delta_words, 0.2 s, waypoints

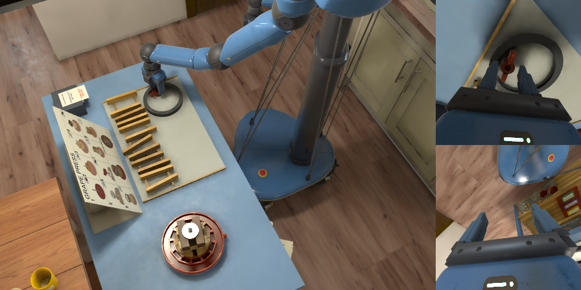R 131 1466 1423, 0 100 0, -7 0 -100, 94. L -289 1522 1188, 0 100 0, 77 0 -64, 43. Base. Camera 2355, -2 86 51, 100 2 0

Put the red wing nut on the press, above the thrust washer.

R right 0 L down 7 tipaway 0 close 40 B500500500
